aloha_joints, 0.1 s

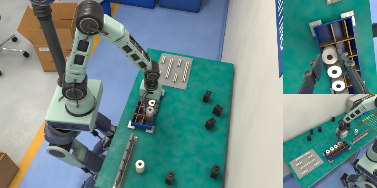R joints -12 13 -2 134 1 33 108, 362 56 879, 0 0 -100, -99 16 0, 38. Torso joints 318. Base. Camera 405 -733 2000, -7 61 -79, 99 11 0
[-0.201, 0.236, -0.038, 2.331, 0.020, 0.577, 1.877, 0.28, 0.318, 0.000, 0.000, 0.000]

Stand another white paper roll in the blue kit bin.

[-0.154, 0.259, 0.012, 2.339, -0.003, 0.542, 1.898, 0.00, 0.317, 0.000, 0.000, 0.000]
